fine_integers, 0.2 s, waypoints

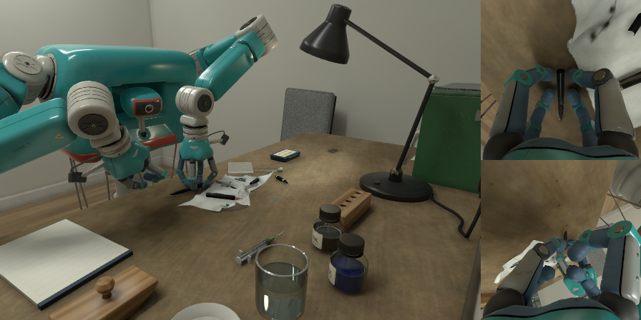R 377 -181 71, -29 51 -81, -40 70 59, 6, tips 0 0 123, 19 0 91, 0 19 91, -19 0 91. L 361 -20 13, -5 1 -100, 82 57 -4, 27, tips 0 20 123, 20 0 123, 0 -20 123, -20 0 123. Camera 930 -500 315, -63 72 -31, 75 66 -1
37736,-18095,7108,7230,-27517,-8951,584,0,-21,12303,1892,0,9137,0,1903,9139,-1945,0,9071,36118,-1996,1301,-14298,-27404,229,2709,0,2031,12300,2039,0,12334,0,-2018,12332,-2002,0,12300

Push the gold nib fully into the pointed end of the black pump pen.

37733,-18094,7107,7229,-27516,-8952,580,0,-24,12302,1887,0,9124,0,1901,9137,-1898,0,9131,36092,-1982,1263,-14285,-27388,231,2172,0,1527,12297,1539,0,12334,0,-1518,12332,-1500,0,12297
